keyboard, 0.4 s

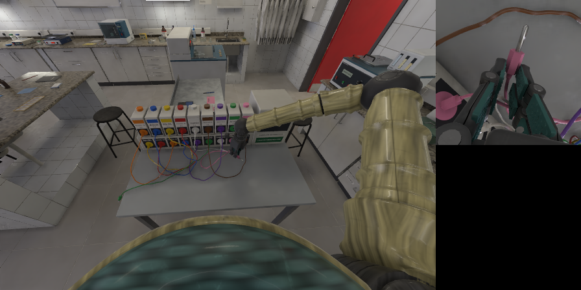R 105 704 576, -8 99 8, -68 0 -73, 16. Camera 777, 0 74 67, 100 0 0

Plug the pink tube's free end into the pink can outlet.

> d8 r50 s2 k2 e15 l1 x16
